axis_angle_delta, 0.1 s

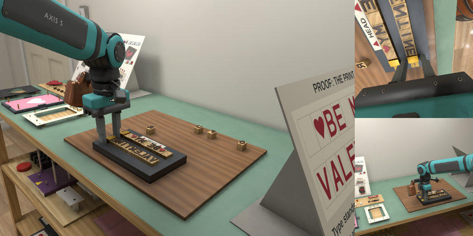R 706 45 45, 0 0 -100, -95 32 0, 33. Camera 192 -351 351, 86 34 -37, 38 -92 3

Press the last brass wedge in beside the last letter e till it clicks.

position: 0.0 -0.1 1.1; rotation: 0.47 0.78 -0.42 0.1
